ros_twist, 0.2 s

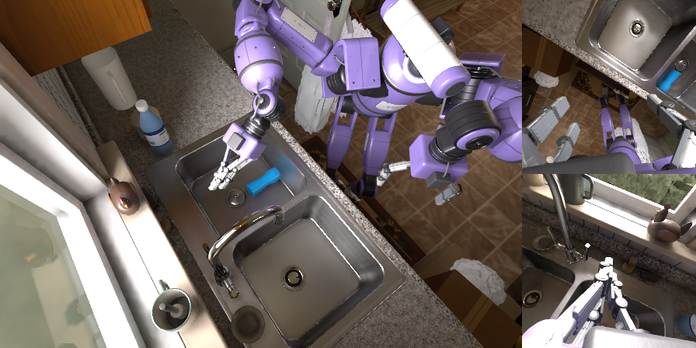R 529 -515 387, 69 -44 -58, -51 -86 4, 1. L 487 -32 454, 0 0 -100, 0 -100 0, 128. Camera 868 -343 1108, -47 -7 -88, -18 98 1

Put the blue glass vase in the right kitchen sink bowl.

right_twist: {linear: {x: -0.087, y: 0.028, z: -0.143}, angular: {x: 0.37, y: 0.54, z: -0.07}}
right_gripper: {position: 0.041}
left_twist: {linear: {x: 0.000, y: 0.000, z: 0.000}, angular: {x: 0.00, y: 0.00, z: 0.00}}
left_gripper: {position: 0.128}
